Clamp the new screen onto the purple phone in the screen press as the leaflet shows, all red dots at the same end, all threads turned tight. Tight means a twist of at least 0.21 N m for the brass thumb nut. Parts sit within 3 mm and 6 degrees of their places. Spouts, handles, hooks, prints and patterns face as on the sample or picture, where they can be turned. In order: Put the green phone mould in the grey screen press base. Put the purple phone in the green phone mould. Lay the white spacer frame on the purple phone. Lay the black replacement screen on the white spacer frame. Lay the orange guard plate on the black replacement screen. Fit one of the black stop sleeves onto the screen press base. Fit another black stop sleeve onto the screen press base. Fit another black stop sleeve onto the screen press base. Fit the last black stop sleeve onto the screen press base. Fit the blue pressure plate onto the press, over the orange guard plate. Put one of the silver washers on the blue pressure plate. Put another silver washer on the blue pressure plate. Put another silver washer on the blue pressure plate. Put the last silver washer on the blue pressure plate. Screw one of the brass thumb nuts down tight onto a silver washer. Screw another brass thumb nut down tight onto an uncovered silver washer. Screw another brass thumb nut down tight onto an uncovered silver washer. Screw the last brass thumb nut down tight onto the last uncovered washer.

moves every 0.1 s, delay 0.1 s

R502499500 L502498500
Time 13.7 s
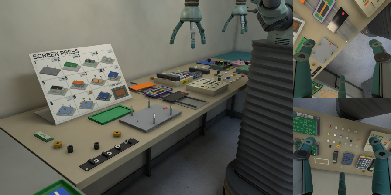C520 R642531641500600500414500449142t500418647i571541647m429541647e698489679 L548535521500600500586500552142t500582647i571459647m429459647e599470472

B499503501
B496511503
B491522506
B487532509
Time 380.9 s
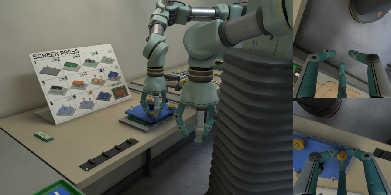C520 R509594466500600500416500446022t500481646i517509646m483510646e524504528 L534579395500600499590500544037t500526646i523487647m477487647e584493353

R501498501500565500500e499513502
R501498501500573500500
R501498501500577500500
R501498501500579500500
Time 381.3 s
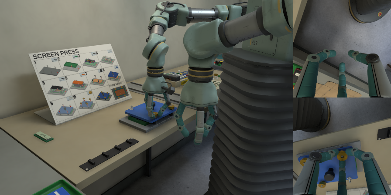C520 R509594466500600500400500500022t500481646i517509646m483510646e524507529 L534579395500600499590500544037t500526646i523487647m477487647e584493353

R501498501500579501500t500507497m509493495
R501498501500579501500
R502498501500579501500t500508497i489495495m510492495
R502498501499579500500t500509496i487494494m511492494
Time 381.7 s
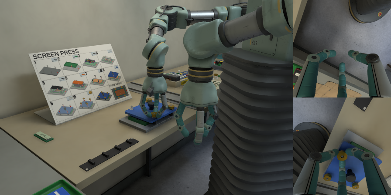C520 R509594466500600501434500575022t500481646i517509646m484510646e523510530 L534579395500600499590500544037t500526646i523487647m477487647e584493353

R502498501499580500500m512491494
R502499501499580500500t500509496i486494493
R502498501500579500500
R502498501500579500500
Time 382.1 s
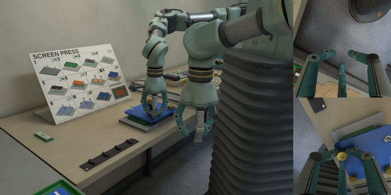C520 R509594466500600500514500599021t500482646i517508646m484510646e523514532 L534579395500600499590500544037t500526646i523487647m477487647e585493353

R502498501500579500500e502521503
R502498501500579500500
R502498501500579500500
R502499501500579500500
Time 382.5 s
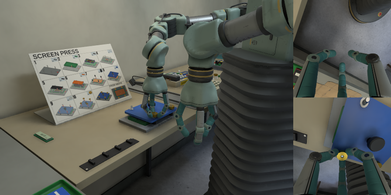C520 R509594466500600500589500546021t500481646i517508646m484509646e524521533 L534578395500600499590500544037t500526646i523487647m477487647e584493353

R502499501500580500500
R502498501500580500500
R502498501500579500500
R501498501500579500500
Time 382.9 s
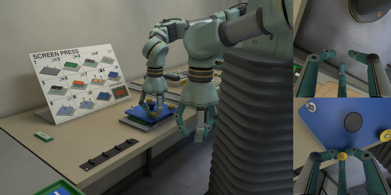C520 R509595466500600500596500473021t500481646i517508646m484509646e525525534 L534579395500600499590500544037t500526646i523487647m477487647e584493353

R501499500500579500500i487496494m511491494
R501498500500579500500
R501498501500578500500
R501499501500571500500
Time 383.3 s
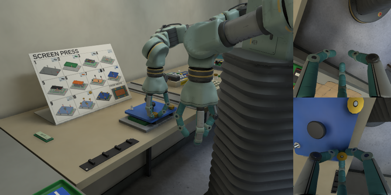C520 R509595466500600500533500406021t500481646i516508646m483509646e526533534 L534579395500600499590500544037t500526646i523487647m477487647e584493353

R501498501500560500500
R501498501500541500500
hold
hold
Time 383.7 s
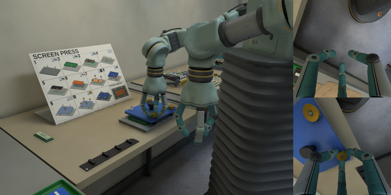C520 R509595466500600500475500403021t500481646i516509646m483509646e527536534 L534579395500600499590500544037t500526646i523487647m477487647e584493353

hold
hold
hold
R501498501500498500500t500508497i491496496m509494495
R501498501500494500500t500503499i497499499m503498499
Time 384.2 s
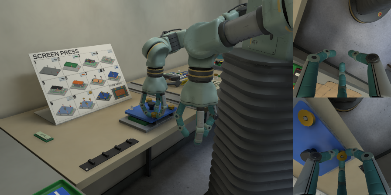C520 R509595466500600500468500405021t500481646i516509646m483509646e528537534 L534579395500600499590500544037t500526646i523487647m477487647e584493353

R501498501500482500500t500499500i501500500m499500500
R501499501500466501500t500498500i502501500m498501500
R501499501500449500500t500497500i503501500m498502500
R501499501500435500500t500496500i504502500m497503500
